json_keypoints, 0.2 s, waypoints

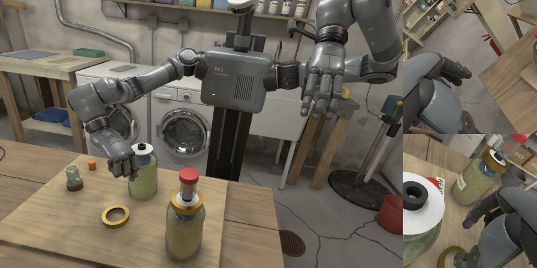R 651 -202 145, -1 2 -100, 36 93 1, 22, tips 17 20 123, 26 73 125, 6 44 74, -13 40 66. L 545 226 403, 0 0 -100, -100 0 0, 96, tips 17 13 122, 29 -106 123, 6 -107 125, -18 -107 121. Base. Camera 1100 114 563, -86 -20 -46, -28 96 9
{"right": {"points": [652.1, -204.0, 265.2, 643.5, -221.5, 144.9, 658.6, -182.1, 145.5], "thumb": [16.5, 19.7, 123.3], "index": [25.9, 72.9, 125.4], "middle": [5.6, 44.0, 74.5], "ring": [-13.1, 40.3, 66.3]}, "left": {"points": [544.2, 226.1, 522.9, 486.7, 226.0, 402.6, 602.7, 226.0, 403.1], "thumb": [16.9, 12.6, 122.0], "index": [29.1, -106.0, 123.5], "middle": [5.6, -106.9, 124.6], "ring": [-18.0, -107.0, 121.0]}, "base": [0.0, 0.0, 0.000]}

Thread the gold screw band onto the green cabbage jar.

{"right": {"points": [674.9, -205.7, 218.5, 669.1, -224.6, 98.3, 680.1, -184.2, 98.7], "index": [25.8, 72.9, 125.4], "middle": [5.6, 44.0, 74.6], "ring": [-13.3, 40.2, 66.4]}, "left": {"points": [544.1, 226.0, 522.9, 486.6, 225.8, 402.7, 602.6, 225.8, 403.1]}, "base": [-0.2, 0.0, 0.000]}
